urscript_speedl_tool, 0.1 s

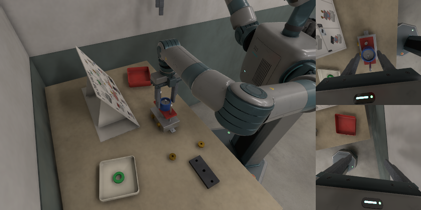R 16 347 1153, 0 100 0, -15 0 99, 128. L 47 568 586, 0 100 0, 88 0 47, 68. Base. Camera 694, 2 71 71, 100 -2 0

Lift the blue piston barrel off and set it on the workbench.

speedl(in_tool([0.000, 0.000, 0.000, 0.00, 0.00, 0.00]), a=5) # right
rq_move(0) # right
speedl(in_tool([0.000, 0.000, 0.000, 0.00, 0.00, 0.00]), a=5) # left
rq_move(120) # left
set_base([0.000, 0.000, 0.00])
